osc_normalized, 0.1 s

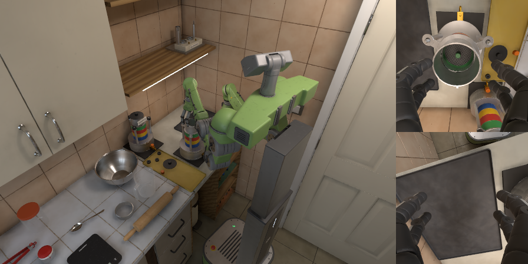R 445 -296 190, 0 0 -100, 8 100 0, 105, tips 19 -61 146, 18 61 146, -18 61 147, -18 -61 147. L 531 -29 298, 0 0 -100, -16 99 0, 89, tips 18 52 147, 18 -53 147, -18 -53 146, -18 54 146. Base. Camera -384 824 1221, 55 -55 -63, -71 -71 0

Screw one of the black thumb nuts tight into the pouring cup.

[0.000, 0.000, 0.000, 0.000, 0.000, 0.000, -0.67, 0.000, 0.000, 0.000, 0.000, 0.000, 0.000, 0.000, 0.000, 0.000, 0.000, 0.000, 0.000, 0.039, 0.126, 0.010, 0.021, 0.000, 0.080, -0.06, -0.001, 0.013, 0.000, 0.000, 0.000, 0.000, 0.000, 0.022, -0.003, 0.000, -0.022, -0.003, 0.000, 0.000, 0.000]
